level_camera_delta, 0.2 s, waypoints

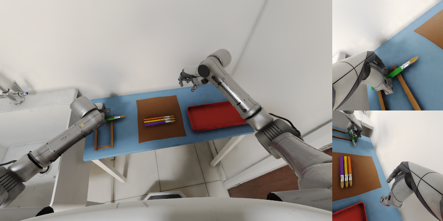R 109 601 550, 0 100 0, -81 0 59, 29, tips 13 19 134, 16 82 135, 7 47 80, -11 43 71. L -333 738 433, 4 98 -17, 20 -18 -96, 4, tips 17 -36 122, 19 -66 124, 7 -47 80, -11 -44 71. Base. Head -3 56. Camera 755, 0 83 56, 100 0 0

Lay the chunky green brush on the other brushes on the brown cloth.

R500500500500500500501t500500500i500500500m500500500r500500500 L500500500500500500496t501495500i500505500m500500500r500500500 E501500
